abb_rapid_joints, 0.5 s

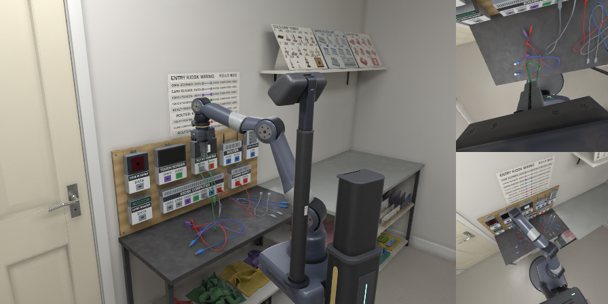R joints -30 34 38 0 110 10, 490 254 406, -4 -2 -100, 35 -94 0, 2. Torso joints 442. Base. Camera -828 842 820, 85 -46 -27, -48 -88 0
MoveAbsJ [-30.3,33.8,38.5,0.4,110.0,9.8], vmax, fine, tool0;
g_MoveTo 2.4;
Set_torso [442.3];
Set_base [0.0,0.0,0.0];

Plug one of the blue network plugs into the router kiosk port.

MoveAbsJ [-36.0,36.5,41.1,2.7,106.2,28.1], vmax, fine, tool0;
g_MoveTo 0.0;
